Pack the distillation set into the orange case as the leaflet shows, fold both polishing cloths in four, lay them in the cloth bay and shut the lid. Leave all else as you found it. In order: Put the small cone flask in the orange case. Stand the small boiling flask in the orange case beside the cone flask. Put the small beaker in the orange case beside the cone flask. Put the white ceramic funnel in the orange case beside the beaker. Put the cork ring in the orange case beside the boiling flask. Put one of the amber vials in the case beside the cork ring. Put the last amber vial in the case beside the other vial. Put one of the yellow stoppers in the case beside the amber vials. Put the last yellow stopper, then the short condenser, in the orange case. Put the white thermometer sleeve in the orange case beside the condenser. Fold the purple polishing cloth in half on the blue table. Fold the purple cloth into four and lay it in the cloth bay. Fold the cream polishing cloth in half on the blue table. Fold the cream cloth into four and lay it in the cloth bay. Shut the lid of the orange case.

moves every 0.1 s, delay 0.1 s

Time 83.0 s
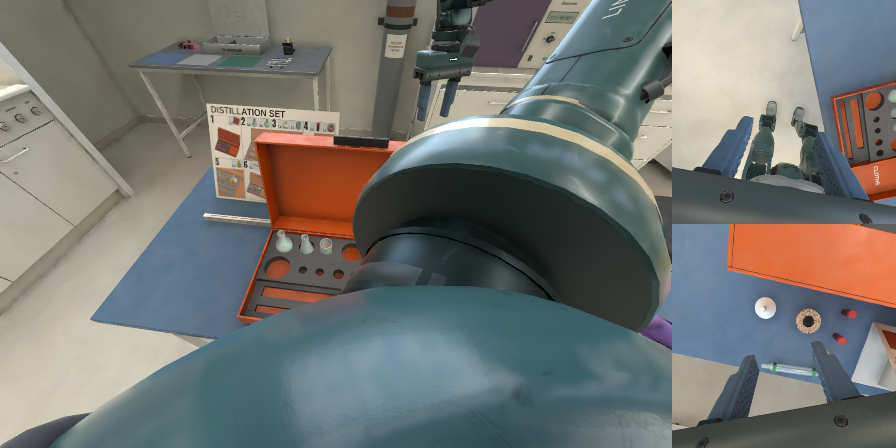C550 R555568385503599486404499471053e572494322 L417540254493600505557499582060e396499181 E445550

R519533495498517499496
R518533495498517499500
R518532496497517499500
R515526497498514499500
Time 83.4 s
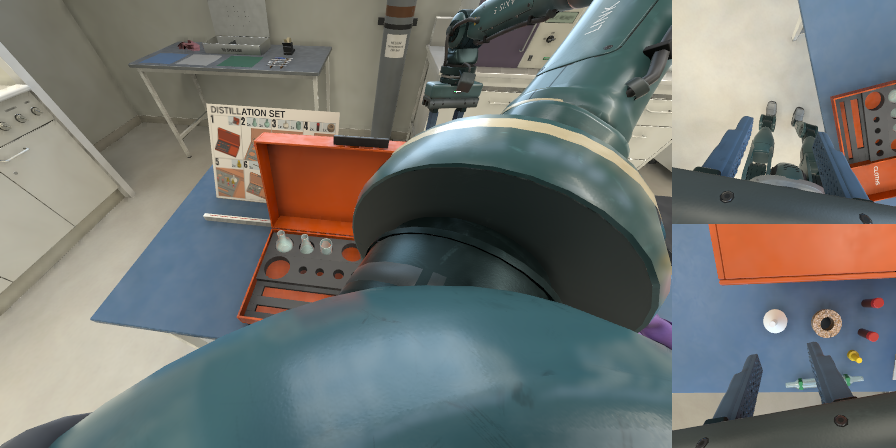C550 R563582383500598481400499496046e574499325 L417540254493600505557499582060e395499181 E445550

R511518497499509499500
R505509498500505500500
hold
hold
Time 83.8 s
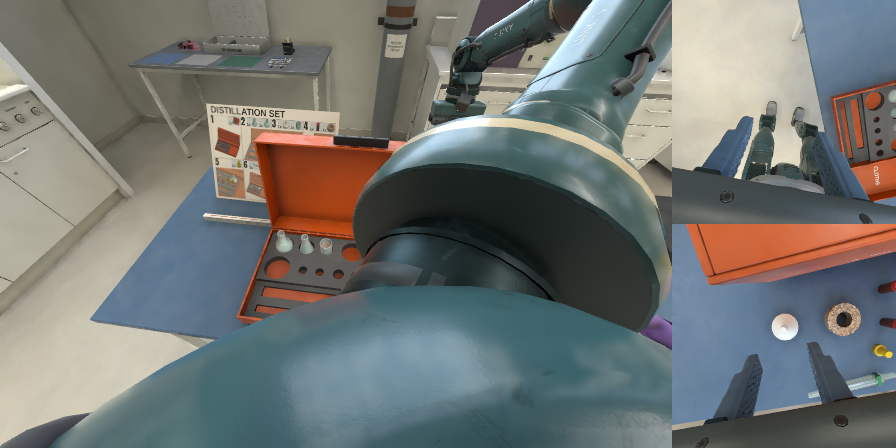C550 R568591382497598479401500512046e575502327 L417540254493600505557499582060e395499181 E445550

hold
R501507500
R501516499500499500497
R502525499
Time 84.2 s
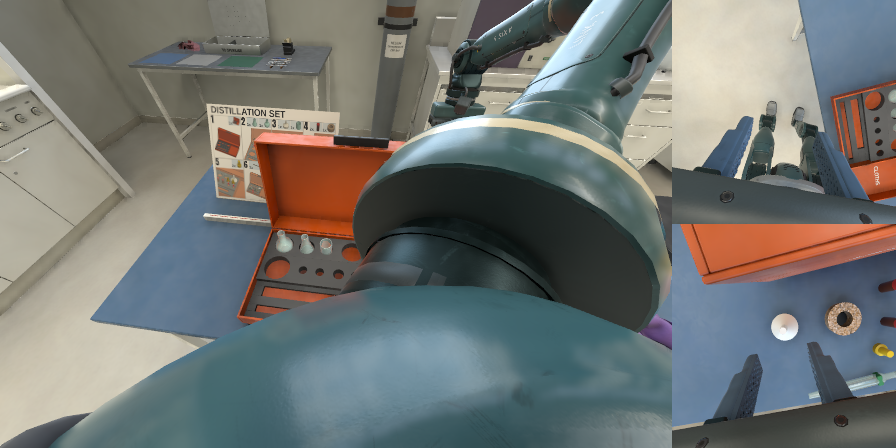C550 R568593382497598479401500512046e575503327 L417540254493600505557499582060e395499181 E445550

R502531499500500500497
R502533499500500500500
R502533498
R502533498
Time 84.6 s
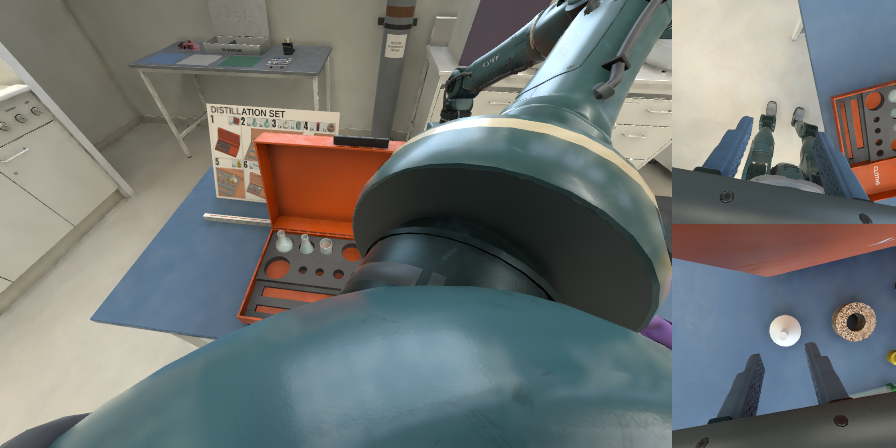C550 R569606381497598479401500511042e575508331 L417540254493600505557499582060e395499181 E445550

R502532498
R502525498
R501517499500499499500
R500509500
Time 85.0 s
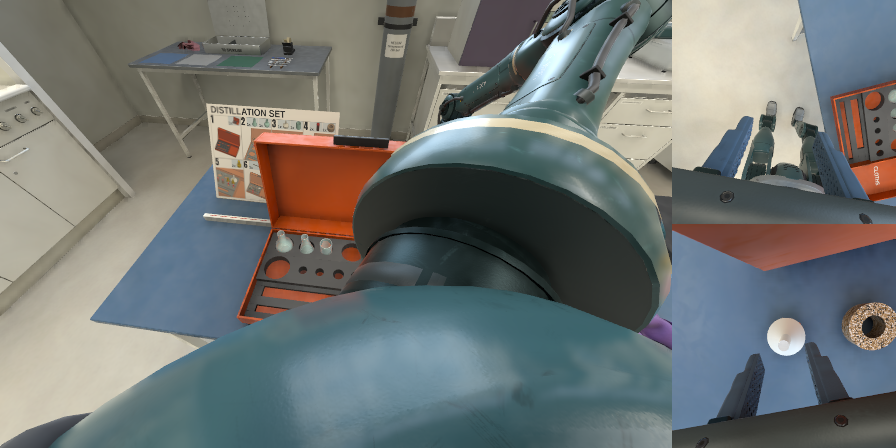C550 R570618380497598479401500511042e575515334 L417540254493600505557499582060e395499181 E445550

R500503500500500500500
hold
hold
R500505500500500500496
